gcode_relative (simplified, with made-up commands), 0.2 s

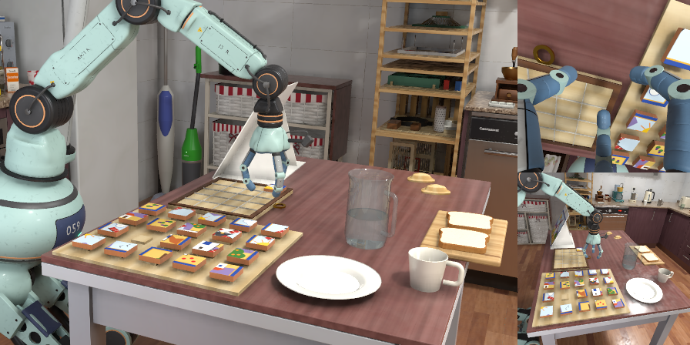R 540 30 89, 2 4 -100, -41 -91 -4, 66, tips 0 -42 147, 35 20 147, -35 20 146. Base. Camera 852 -1445 527, -22 94 -26, 97 23 4

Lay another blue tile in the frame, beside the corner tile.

G91 G1 X7.2 Y-51.4 Z-2.1 A-1.0 B0.4 C4.0 S66.6
